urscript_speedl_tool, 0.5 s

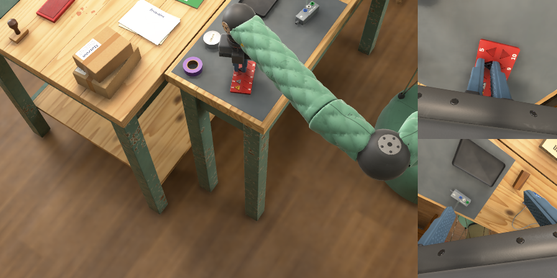R 115 1094 1261, 0 100 0, -18 0 98, 110. L 4 1341 945, 0 100 0, 98 0 -18, 12. Camera 1361, -6 88 47, 100 7 0

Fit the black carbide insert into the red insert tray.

speedl(in_tool([0.000, 0.000, 0.000, 0.00, 0.00, 0.00]), a=5) # right
rq_move(0) # right
speedl(in_tool([-0.041, 0.001, -0.010, -0.13, 0.00, 0.00]), a=5) # left
rq_move(255) # left
